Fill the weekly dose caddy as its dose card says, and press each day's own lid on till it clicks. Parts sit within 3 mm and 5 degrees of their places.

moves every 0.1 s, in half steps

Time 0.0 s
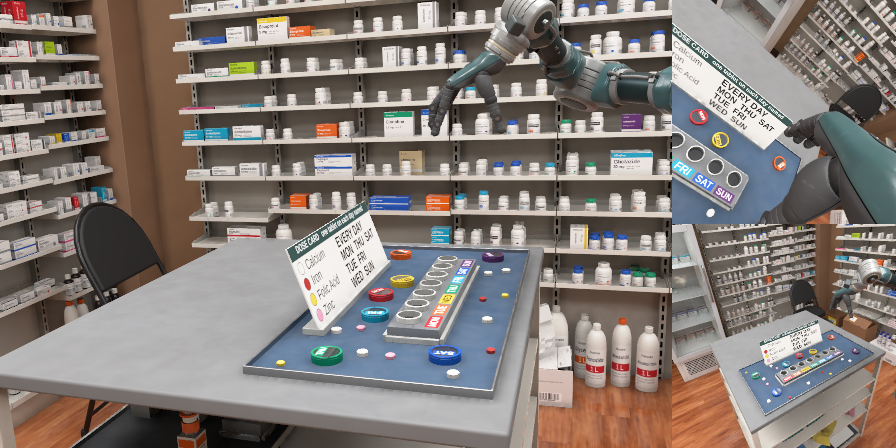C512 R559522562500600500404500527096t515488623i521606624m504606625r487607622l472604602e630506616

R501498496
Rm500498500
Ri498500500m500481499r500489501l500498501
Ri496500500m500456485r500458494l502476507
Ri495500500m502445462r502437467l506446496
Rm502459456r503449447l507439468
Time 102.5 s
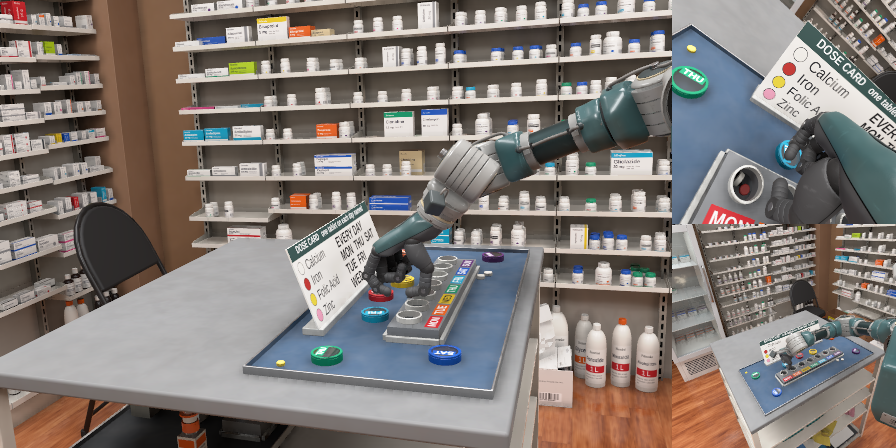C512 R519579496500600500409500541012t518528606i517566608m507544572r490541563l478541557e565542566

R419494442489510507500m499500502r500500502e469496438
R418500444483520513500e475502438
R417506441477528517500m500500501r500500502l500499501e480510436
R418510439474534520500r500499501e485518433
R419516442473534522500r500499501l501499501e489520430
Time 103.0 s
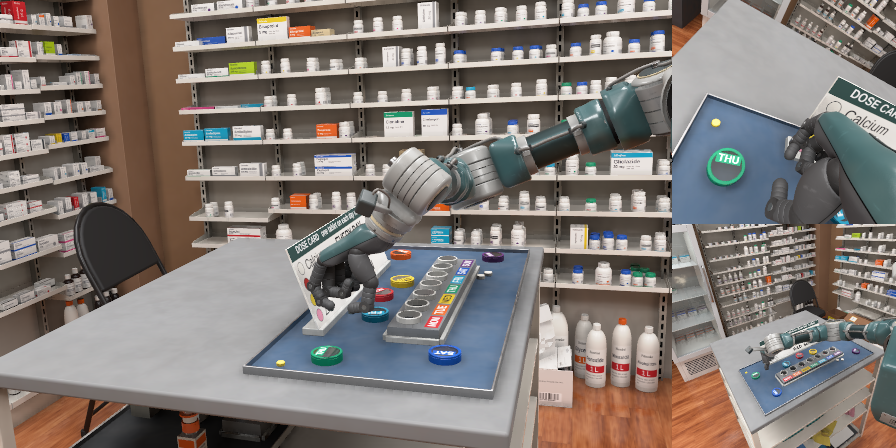C512 R499579482492599487416500554012t518528606i517566608m506543574r490541565l478540559e558543549

R423522443476530521500e491518429
R429528448481526519500e494514428
R444528459488518515500
R463526472
R484518486
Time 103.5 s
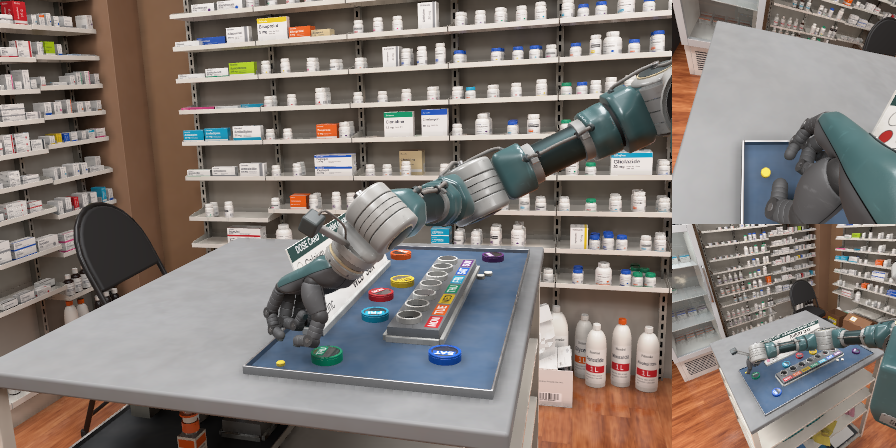C512 R481585468474593474430500571012t518528606i517566608m506543574r490540566l479539559e557546533

hold
R503500499499500502500
hold
R501500496
R500506494
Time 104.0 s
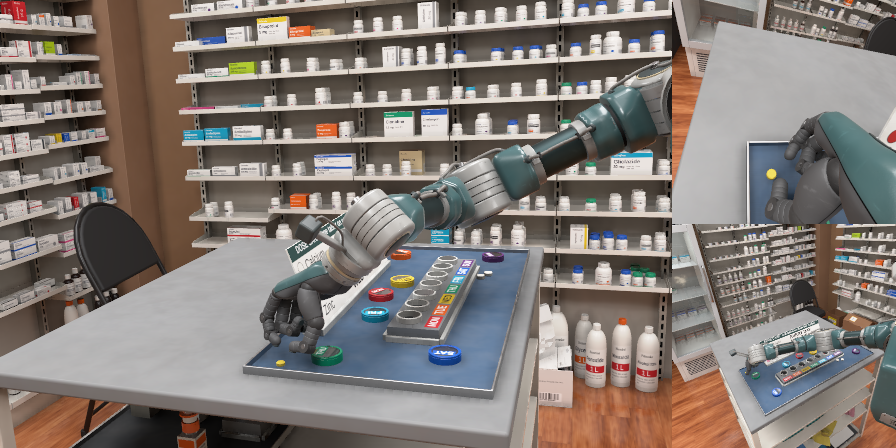C512 R479587467473593474430500571012t518528606i517566608m506543574r490540566l479539559e557547532

R496514492499502502500
R496520492
R496520492
R498518493500500500500
R498516495
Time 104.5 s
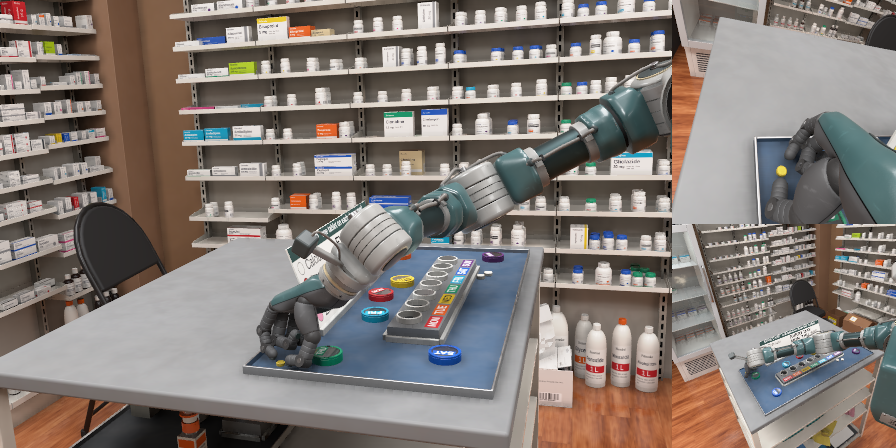C512 R478591466472592474430499572012t518528606i517566608m506543574r490540566l479539559e558548529

hold
R501506498
Rt500500501
hold
Rt500502501i500497500
R501504498t500504501i500495500
R501502498
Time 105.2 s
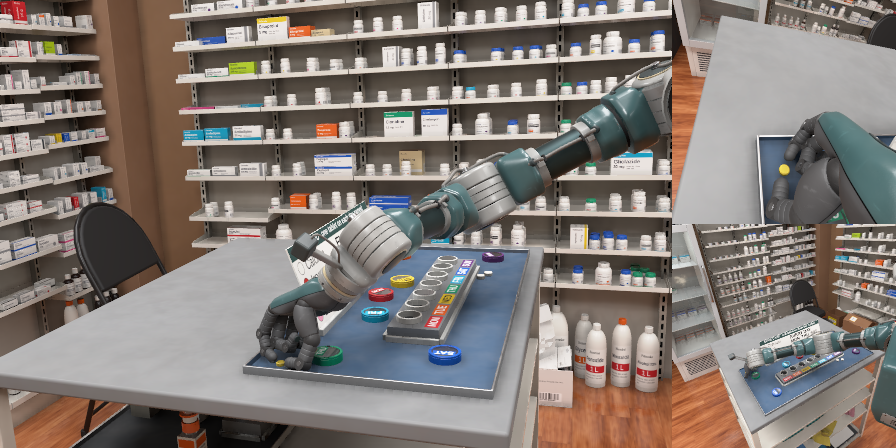C512 R478592465472592473430500572010t517529606i518564608m506543574r490540566l479539559e558548528

R500502500i501495500
Rt501503500i501495500
Ri501495500
Rt500503500i500495500
Rt499503500i500495500
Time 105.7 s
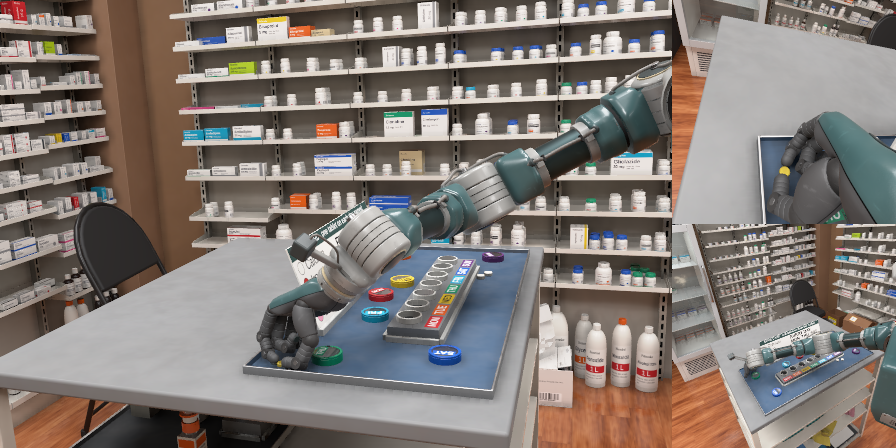C512 R477592465472592474430500572003t518533606i519557608m506543574r490540566l479539559e558548528

Rt499504500i500495500
Rt500500499i500499499
Rt501502498i501497497m500500498r500500498l500500498
R504500501t501503498m500500497r500500497
R509488505t500504499i501496498m500500497l501500497
